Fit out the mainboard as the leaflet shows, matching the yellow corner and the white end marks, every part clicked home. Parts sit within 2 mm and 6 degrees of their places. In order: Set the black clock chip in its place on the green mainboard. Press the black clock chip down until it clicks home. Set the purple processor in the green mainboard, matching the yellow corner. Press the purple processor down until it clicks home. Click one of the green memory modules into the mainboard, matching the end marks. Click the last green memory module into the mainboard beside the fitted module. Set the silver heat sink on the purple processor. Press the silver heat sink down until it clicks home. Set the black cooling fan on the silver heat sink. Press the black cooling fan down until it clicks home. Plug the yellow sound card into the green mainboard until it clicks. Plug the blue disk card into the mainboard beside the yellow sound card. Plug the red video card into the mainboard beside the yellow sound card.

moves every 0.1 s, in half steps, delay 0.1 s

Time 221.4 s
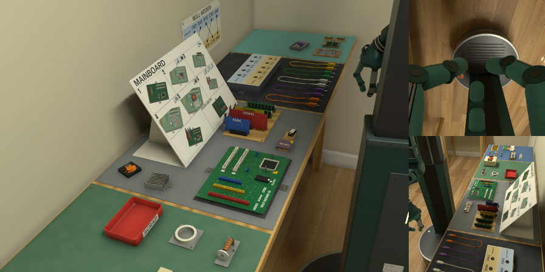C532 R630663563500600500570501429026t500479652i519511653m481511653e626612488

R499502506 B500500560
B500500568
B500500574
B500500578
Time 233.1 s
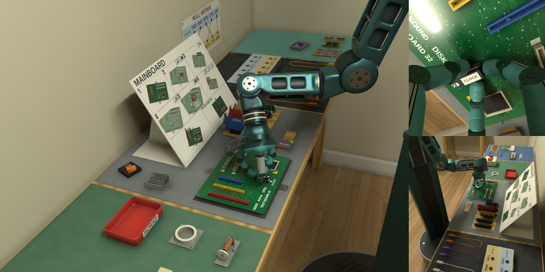C532 R526674472504600499492502600020t500482652i515508652m482510652e587609485

R498480500t500499500
R500482500t500498501i502501501
R500488500i502501501
hold
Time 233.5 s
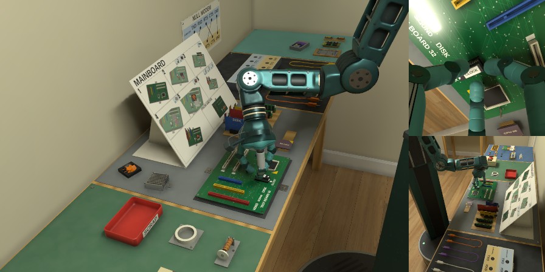C532 R526671472504600499492502600023t500480652i517510652m482510653e588609485

hold
R502500499501500504500t500503500i498499500m503498500
R504500499504500507500t500505500i496497500m505497500
R507500497503500507500t500505500
R507500497t500505500i495497500m505497500
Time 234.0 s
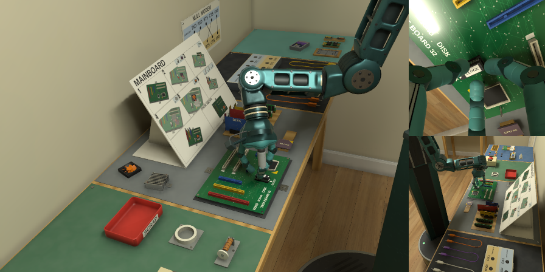C532 R526671472502600500492500600020t500482653i516509653m484509653e590609484

R505502497t500505500i495497500m505497500
R504502499t500505500i495497500m505497500
R504502499t500505500i495497500m505497500
R507502497t500505500i495497500m505497500
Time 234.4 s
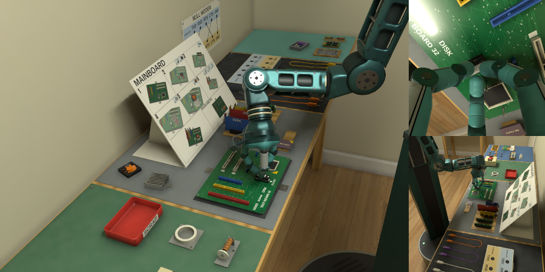C532 R527671471500600500492500600007t500488653i510506653m490506653e591610484

Rt500505500i495497500m505497500
R505502497t500505497i494496496m507496496
R504508499t500511494i486492491m514492491
R502516499t500505497i493496496m507496496
